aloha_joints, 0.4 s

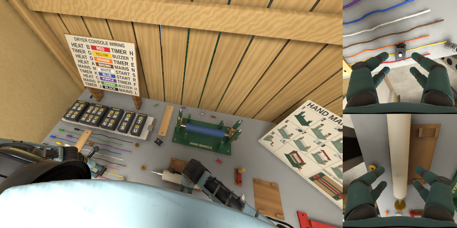R joints -2 20 -62 106 8 -88 63, 217 -40 890, 0 0 -100, 100 0 0, 61, tips 18 -38 131, 19 38 131, -19 38 131, -19 -38 131. L joints -5 89 -70 107 40 -23 127, 151 445 878, 0 0 -100, -26 -97 0, 46, tips 18 31 131, 19 -31 131, -19 -31 131, -19 31 131. Torso joints 929. Base. Camera 119 18 1617, 53 13 -84, 24 -97 0
[-0.091, 1.559, -1.229, 1.868, 0.695, -0.395, 2.217, 0.41, 0.018, 0.031, 0.131, 0.019, -0.031, 0.131, -0.019, -0.031, 0.131, -0.019, 0.031, 0.131, -0.030, 0.354, -1.075, 1.853, 0.141, -1.528, 1.094, 0.54, 0.018, -0.038, 0.131, 0.019, 0.038, 0.131, -0.019, 0.038, 0.131, -0.019, -0.038, 0.131, 0.929, 0.000, 0.000, 0.000]

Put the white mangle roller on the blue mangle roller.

[-0.091, 1.558, -1.229, 1.870, 0.693, -0.399, 2.220, 0.41, 0.018, 0.031, 0.131, 0.019, -0.031, 0.131, -0.019, -0.031, 0.131, -0.019, 0.031, 0.131, -0.033, 0.346, -1.082, 1.799, 0.125, -1.475, 1.095, 0.54, 0.018, -0.039, 0.131, 0.019, 0.039, 0.131, -0.019, 0.038, 0.131, -0.019, -0.038, 0.131, 0.929, 0.000, 0.000, 0.000]
